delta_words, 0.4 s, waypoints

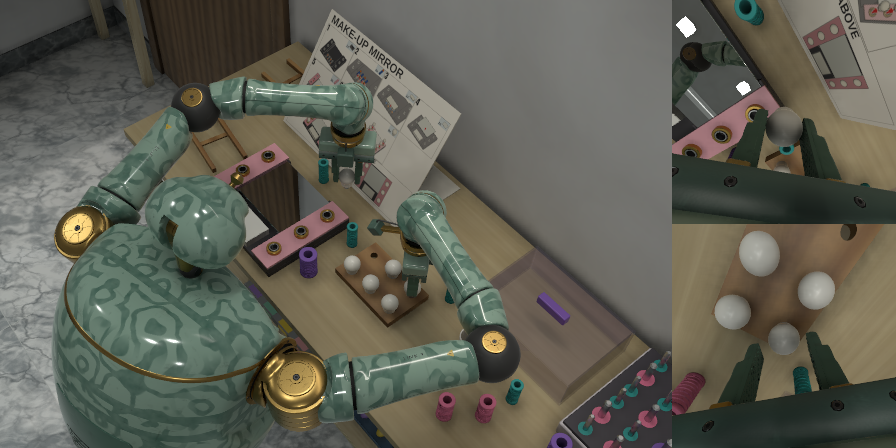R 158 1371 916, 1 100 0, 14 0 99, 46. L 26 1307 1132, 0 100 0, 99 0 -13, 34. Base. Camera 1438, 0 79 61, 100 0 0

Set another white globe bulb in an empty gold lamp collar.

R down 27 tipaway 0 L near 1 tipaway 0 close 3 B500499500
